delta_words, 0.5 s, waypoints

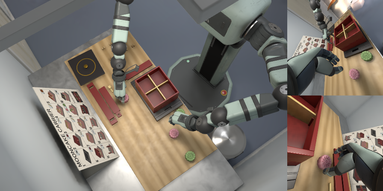R -139 1284 447, 0 100 1, -4 0 -100, 38, tips 13 4 105, 13 74 105, 5 37 62, -9 34 56. L 123 1175 287, 0 100 -1, 87 0 -49, 16, tips 13 -25 105, 18 -54 105, 4 -53 105, -11 -54 102. Base. Camera 1351, -3 94 33, 100 3 0

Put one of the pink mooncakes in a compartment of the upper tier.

R down 31 near 2 cw 1t500500500i500500500m500500501r500501500 L right 0 close 1t500500500i500501499m500500500r500500500 B500500500
